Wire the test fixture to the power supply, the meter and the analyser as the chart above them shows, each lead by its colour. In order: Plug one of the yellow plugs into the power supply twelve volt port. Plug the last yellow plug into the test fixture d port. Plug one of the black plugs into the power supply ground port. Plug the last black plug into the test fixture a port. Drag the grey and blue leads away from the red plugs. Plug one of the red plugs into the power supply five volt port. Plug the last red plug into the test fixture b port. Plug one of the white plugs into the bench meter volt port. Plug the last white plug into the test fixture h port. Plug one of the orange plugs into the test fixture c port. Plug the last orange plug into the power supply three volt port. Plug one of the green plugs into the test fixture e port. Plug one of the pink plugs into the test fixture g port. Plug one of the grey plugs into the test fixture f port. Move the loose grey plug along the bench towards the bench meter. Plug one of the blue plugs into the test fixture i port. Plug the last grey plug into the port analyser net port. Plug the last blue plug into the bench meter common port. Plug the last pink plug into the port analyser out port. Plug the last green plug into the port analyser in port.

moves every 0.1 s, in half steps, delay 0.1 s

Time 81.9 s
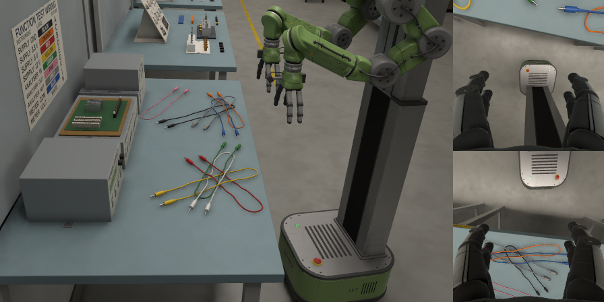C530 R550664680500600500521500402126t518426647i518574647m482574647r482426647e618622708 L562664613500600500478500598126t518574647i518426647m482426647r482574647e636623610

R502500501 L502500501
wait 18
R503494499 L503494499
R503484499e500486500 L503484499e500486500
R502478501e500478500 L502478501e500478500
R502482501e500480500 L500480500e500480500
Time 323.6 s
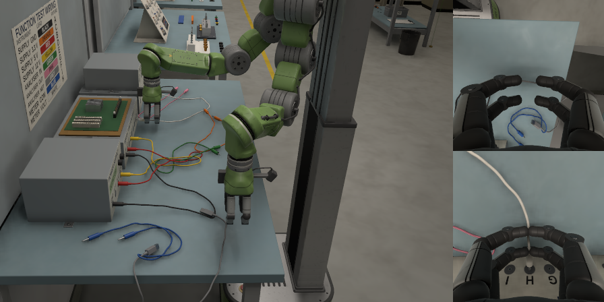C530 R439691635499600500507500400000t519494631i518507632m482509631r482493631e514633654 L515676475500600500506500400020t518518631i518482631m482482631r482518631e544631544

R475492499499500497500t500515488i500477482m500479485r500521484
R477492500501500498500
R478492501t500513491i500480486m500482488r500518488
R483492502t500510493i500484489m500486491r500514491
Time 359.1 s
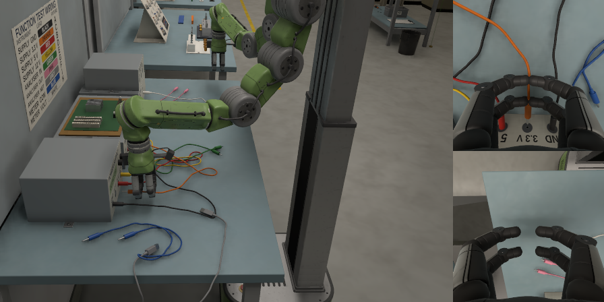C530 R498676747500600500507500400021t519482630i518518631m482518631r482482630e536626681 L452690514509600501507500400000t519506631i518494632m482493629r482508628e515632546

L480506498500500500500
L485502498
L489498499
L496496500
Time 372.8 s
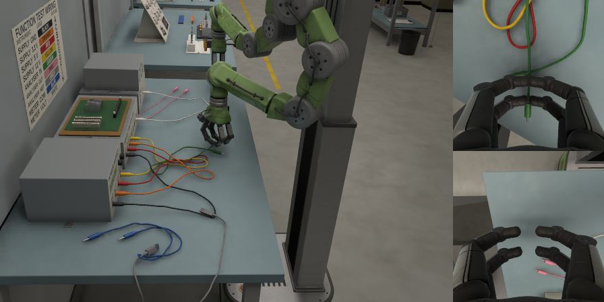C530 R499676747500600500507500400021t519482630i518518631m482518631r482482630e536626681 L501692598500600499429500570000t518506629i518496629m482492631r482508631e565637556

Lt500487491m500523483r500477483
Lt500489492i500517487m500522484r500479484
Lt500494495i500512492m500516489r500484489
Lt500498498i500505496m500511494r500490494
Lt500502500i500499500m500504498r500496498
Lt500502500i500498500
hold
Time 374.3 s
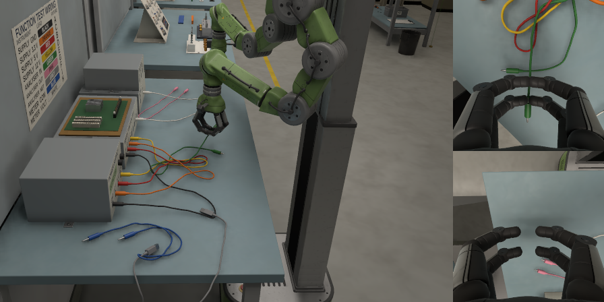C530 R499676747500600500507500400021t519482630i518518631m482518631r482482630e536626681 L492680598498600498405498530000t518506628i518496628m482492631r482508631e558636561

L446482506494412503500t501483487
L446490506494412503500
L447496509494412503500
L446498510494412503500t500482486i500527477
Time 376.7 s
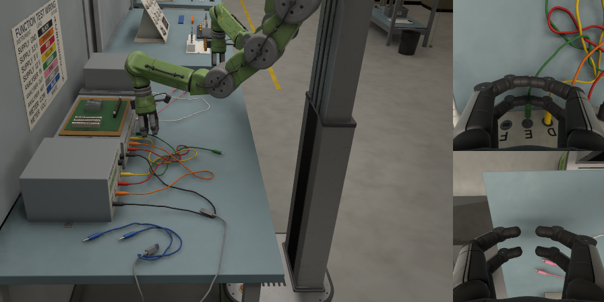C530 R498677747500600500507500400021t519482630i518518631m482518631r482482630e536626681 L442690606516598491505490401000t518505629i518496629m482492631r482508631e504626583

L489496499
hold
hold
hold
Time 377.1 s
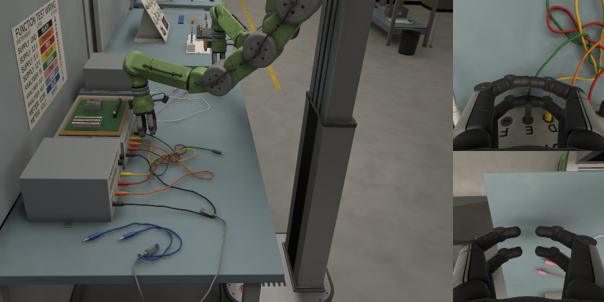C530 R499676747500600500507500400021t519482630i518518631m482518631r482482630e536626681 L441690606516598491505490401000t518505629i518496629m482492631r482508631e503625583

L497498498
hold
hold
hold
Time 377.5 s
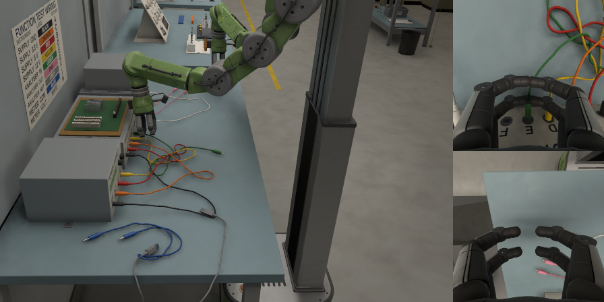C530 R499676747500600500507500400021t519482630i518518631m482518631r482482630e536626681 L441690606516598491505490401000t518505629i518496629m482492631r482508631e503625583

L490496497
L486496497501500498500
L479494497
L474492497
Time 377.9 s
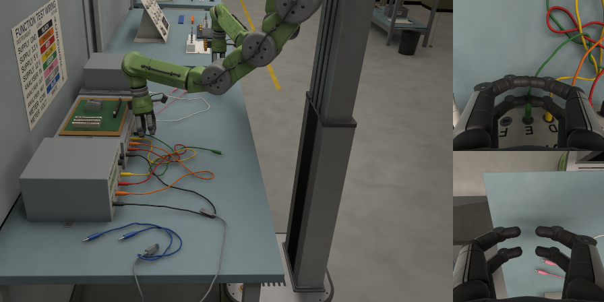C530 R499676747500600500507500400021t519482630i518518631m482518631r482482630e536626681 L440690606518598492505491401000t518505629i518496629m482492631r482508631e501624584

L475492495
hold
L490498497
L498498496
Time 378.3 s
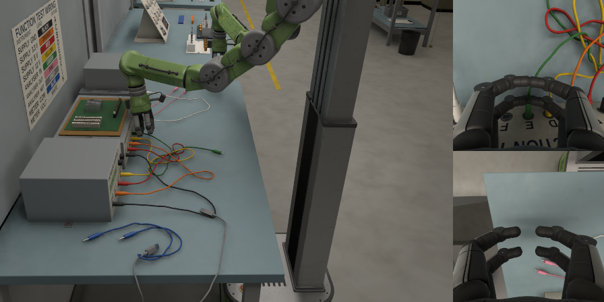C530 R499676747500600500507500400021t519482630i518518631m482518631r482482630e536626681 L439689606517598492505491401000t518505629i518496629m482492631r482509631e500623584

hold
hold
hold
hold
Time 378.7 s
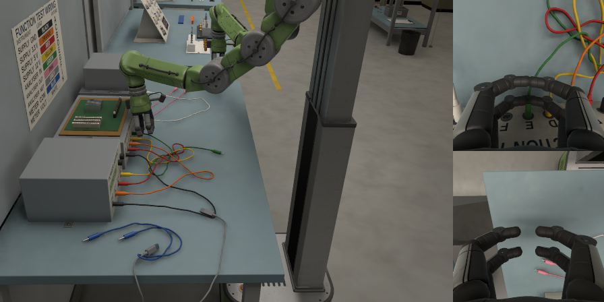C530 R498676747500600500507500400021t519482630i518518631m482518631r482482630e536626681 L439689606517598492505491401000t518505629i518496629m482492631r482508631e500624584

L499498497t501484488i500524480m500528476r500471476
R499498497500504500500 L504496498t501495495i500511491m500515488r500485488
R491500492500514500500 L513482498t500508501i500493499m500497497r500502497
R479502484500530500500 L526466499503500506500t500513503i500486502m500490500r500510500
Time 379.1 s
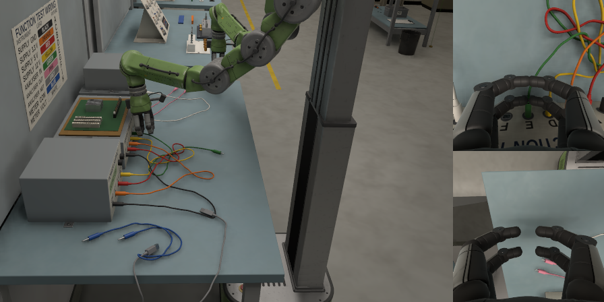C530 R497677747500600500503500400021t519482630i518518631m482518631r482482630e536627681 L440689606517598492505491401000t519507628i518496628m482491631r482509631e501625584

R463506472500550500500 L558458496510500519500m500489500r500511500
R449506464502568501500 L588462483514500529500t500506501m500491501
R438506460502580501500 L585462447512500523500r500503501
R432504459499586502500 L561460410506500513500m500499500
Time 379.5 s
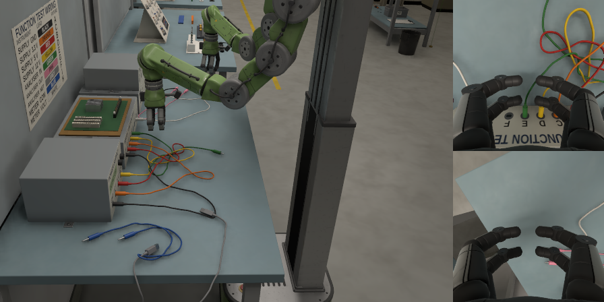C530 R487678741501600500460501408021t519482630i518518631m482518631r482482630e533629680 L453680602501600499506499400020t518518631i518483631m482482630r482519631e522636576

R426504460499586502500 L540472387
R422504462500586500500 L528488378
R421504464500586500500 L526496374m500501500
R423502465501586503500 L529500374
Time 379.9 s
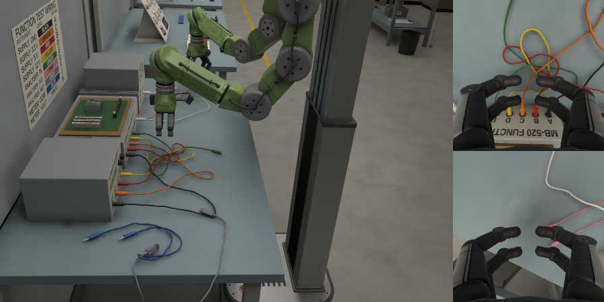C530 R471680733501600500414501449021t519482630i518518631m482518631r482482630e526631682 L459676578499600501506501400020t518518630i518482631m482481631r482518631e532638567

R425508466501588503500 L534500372
R427514467501588503500 L534500372
R427526470499584502500 L534500372
R432538475499576502500 L531500373
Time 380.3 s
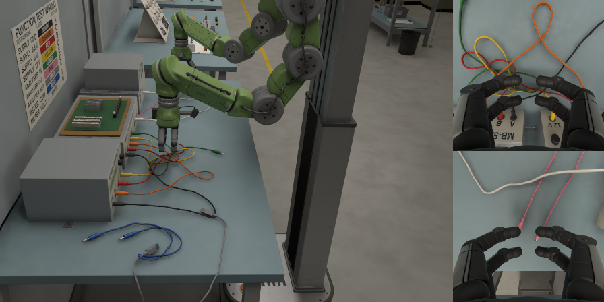C530 R455683726501600500400501508021t519482630i518518631m482518631r482482630e517632683 L465676552499600501506501400020t518518630i518482631m482482630r482518631e538638562

R453544485499552502500 L531502373
R479542493501526503500 L533502374
R497528498 L544500375
L554498381
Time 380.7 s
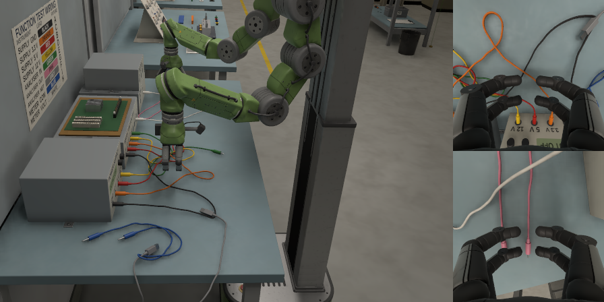C530 R448691724501600499405501532021t519482630i518518631m482518631r482482630e514632684 L471676530499600501506501400020t518518630i518482631m482482630r482518631e539637559

L569500387
L578500395
R503498499500500500500 L584500401
L589500406
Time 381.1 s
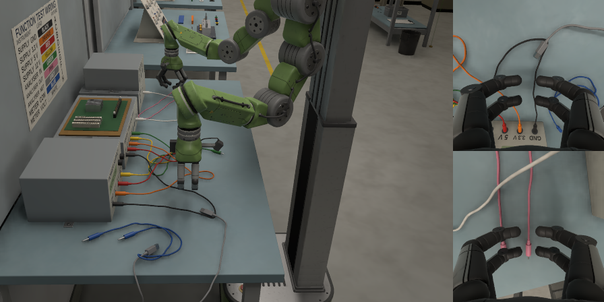C530 R449691724500600500405500532021t519482630i518518631m482518631r482482630e514633683 L487676505499600501506501400020t518518630i518482631m482482630r482518631e542636554

L590500407
L590500407
L589500406
L585500412
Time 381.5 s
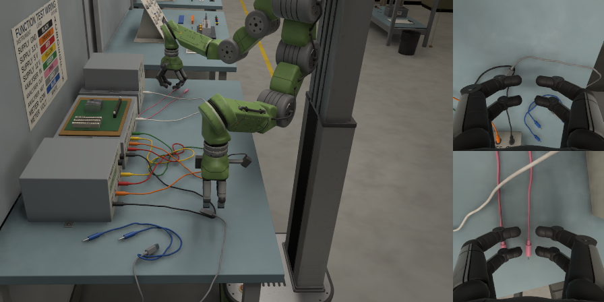C530 R448691724500600500405500532021t519482630i518518631m482518631r482482630e514633683 L505676486499600501506501400020t518518630i518482631m482482630r482518631e543634549

L568500433
L547500453
L526500475
hold
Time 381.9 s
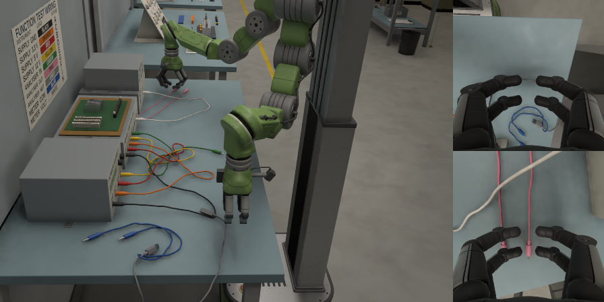C530 R449691724500600500405500532021t519482630i518518631m482518631r482482630e514633683 L515676475499600501506501400020t518518630i518482631m482482630r482518631e544633544

hold
L502498501
R502502501
R502514501500502500500
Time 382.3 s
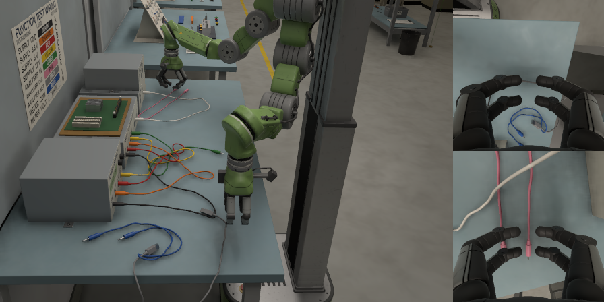C530 R448691724500600500405500532021t519482630i518518631m482518631r482482630e514633683 L515676475500600500506500400020t518518630i518482631m482482630r482518631e544633544

R502528501
R501538503500502500500
R501536503500502500500
R503522502
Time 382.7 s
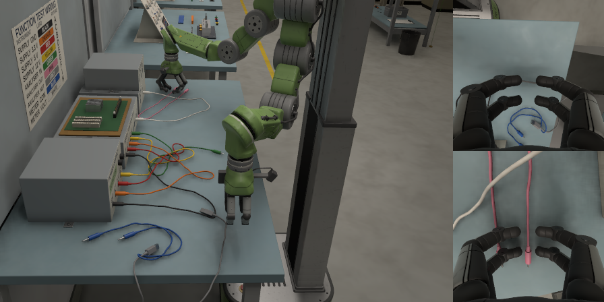C530 R448698724500600500406501533021t519482630i518518631m482518631r482482630e513633684 L515676475500600500506500400020t518518630i518482631m482482630r482518631e544633544

hold
R504506500r500500501
hold
R504506500500502500500t500504501i500498501m500498501r500502501
Rt500505501i500496501m500496501r500504501
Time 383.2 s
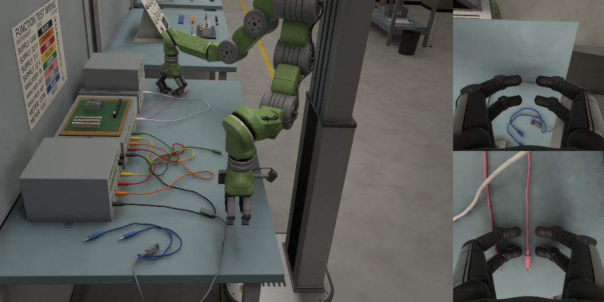C530 R448699725500600500406500534020t519482630i518518630m482518630r482482630e513633684 L515676475500600500506500400020t518518630i518482631m482482630r482518631e544633544

R504506500500500500500i500495500r500505500
Rt500503500i500495500m500495500r500505500
Rt500503500i500495500m500495500r500505500
Ri500496500m500495500r500504500
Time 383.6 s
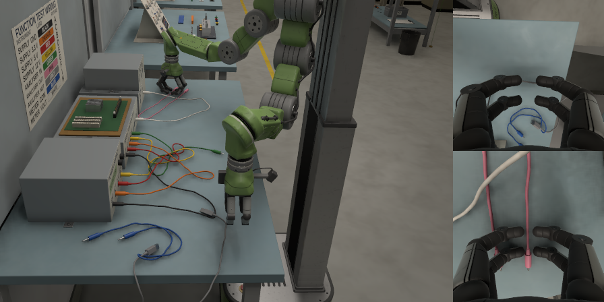C530 R448699725500600500406500534009t519487630i518513630m482513630r482487630e514633684 L515676475500600500506500400020t518518630i518482631m482482630r482518631e544633544

Rt500502501i500496501m500496501r500504501
Rt500503501i500496501m500496501r500504501
Ri500496500m500501500r500499500
Rt500504500i500495500
